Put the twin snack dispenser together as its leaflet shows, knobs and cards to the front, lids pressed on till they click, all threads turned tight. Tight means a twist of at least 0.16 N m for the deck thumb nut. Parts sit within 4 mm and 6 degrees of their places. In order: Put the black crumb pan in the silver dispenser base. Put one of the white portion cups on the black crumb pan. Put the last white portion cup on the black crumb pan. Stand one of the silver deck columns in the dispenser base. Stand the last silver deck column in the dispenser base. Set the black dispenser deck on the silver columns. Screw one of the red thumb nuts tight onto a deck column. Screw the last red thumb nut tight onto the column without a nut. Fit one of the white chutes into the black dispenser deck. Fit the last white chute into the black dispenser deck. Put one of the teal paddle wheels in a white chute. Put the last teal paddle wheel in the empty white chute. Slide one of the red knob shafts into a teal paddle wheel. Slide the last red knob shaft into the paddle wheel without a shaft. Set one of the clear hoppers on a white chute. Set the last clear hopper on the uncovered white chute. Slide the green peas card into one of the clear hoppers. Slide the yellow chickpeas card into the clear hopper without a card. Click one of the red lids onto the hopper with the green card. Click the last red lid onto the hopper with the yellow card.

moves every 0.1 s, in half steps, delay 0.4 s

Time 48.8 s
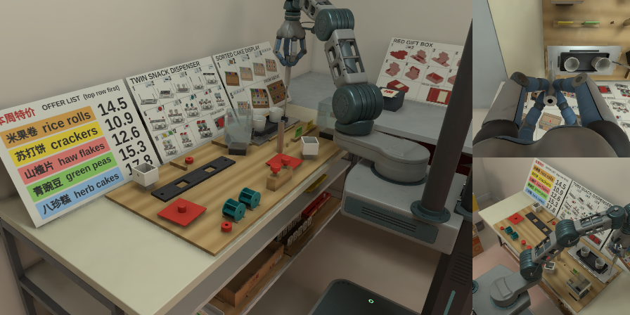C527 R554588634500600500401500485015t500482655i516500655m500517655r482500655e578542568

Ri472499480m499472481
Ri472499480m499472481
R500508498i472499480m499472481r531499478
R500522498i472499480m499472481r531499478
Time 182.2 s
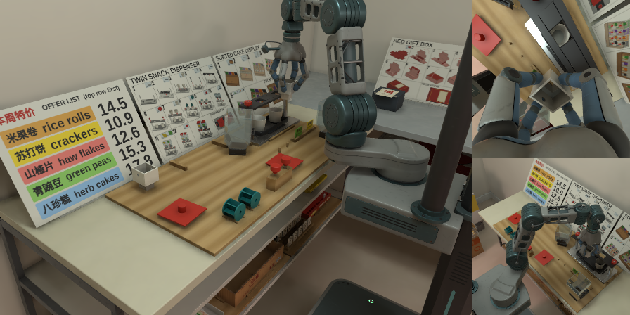C527 R548598602500600499552501585049t500466656i532500656m500534658r469500656e572533537

R497520514
R498510502
hold
Rt500523490i468501483r530501485
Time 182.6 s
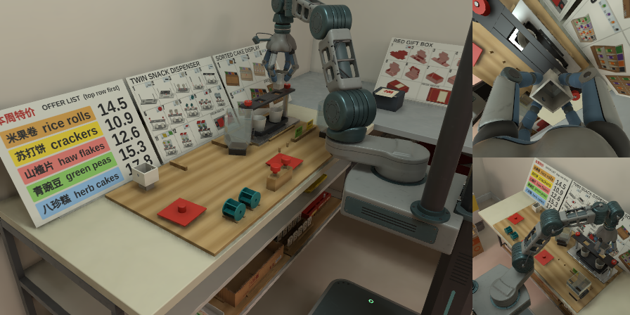C527 R544597617500600499559501580049t500466656i532500656m500534658r469500656e571539552

hold
hold
Ri468501483m500461478r530501485
hold
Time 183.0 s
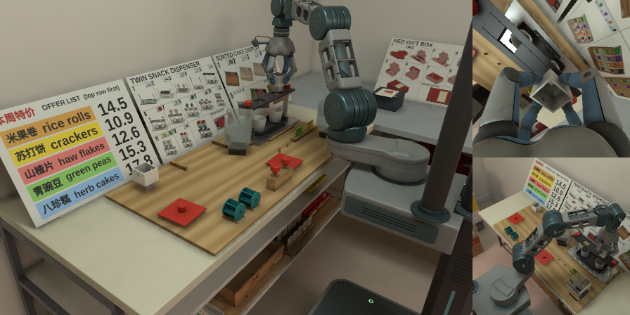C527 R543599618499600500559501581049t500466656i532500656m500534658r469500656e571539552

hold
R502506498e493510496
R502512498500502500500e492510492
R500518498e493506494
R502522500e495504497
R502524500e495504497
R500522500e497502497
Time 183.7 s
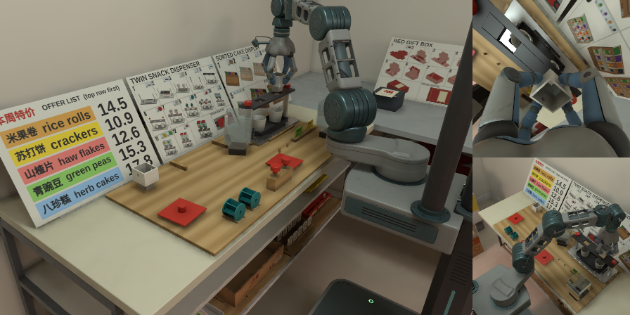C527 R543600618499600500559501580049t500466656i532500656m500534658r469500656e570540551

R500518500e498500500
R500512500
R500506500
hold
